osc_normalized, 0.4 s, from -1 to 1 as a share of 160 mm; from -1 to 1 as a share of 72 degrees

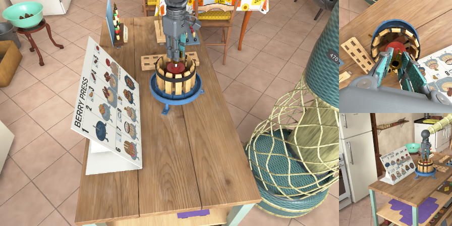R 666 -250 219, 0 0 -100, 84 54 0, 23. Base. Camera 909 414 726, -19 -61 -77, -95 32 -1

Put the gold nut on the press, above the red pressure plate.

[0.000, 0.000, 0.000, 0.001, 0.002, -0.153, 0.75, 0.000, 0.000, 0.000]
